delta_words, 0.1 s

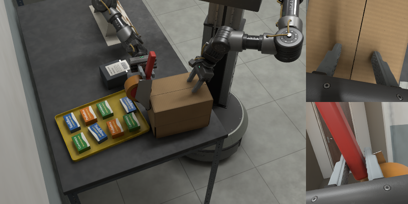R -39 1059 1028, 26 -20 -94, -96 -2 -26, 26. L 151 1189 1092, -41 90 -11, -26 0 96, 54. Base. Camera 1397, -1 77 64, 100 2 0

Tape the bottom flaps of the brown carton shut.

R right 5 away 1 tipright 1 close 26 L down 6 tipaway 0 open 1 B500500500
